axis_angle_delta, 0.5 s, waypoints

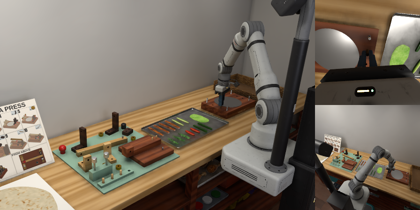R 519 -281 75, 0 -1 -100, -20 98 -1, 9. Base. Camera -606 1355 890, 66 -64 -40, -69 -73 4

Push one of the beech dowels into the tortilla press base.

rotation: 0.90 -0.44 -0.02 0.7; gripper: 1.9
base: 0.0 0.0 -0.1
